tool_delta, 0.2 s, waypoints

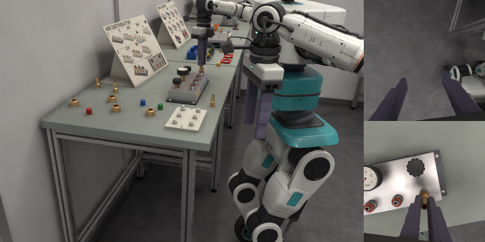R 102 421 1515, 0 100 0, 56 0 83, 13. L 186 361 734, 0 100 0, -15 0 99, 68. Base. Camera 1390, 1 43 90, 100 -2 0

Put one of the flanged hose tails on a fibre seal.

R500500505500500500494 L500500500500500500500 B500500500
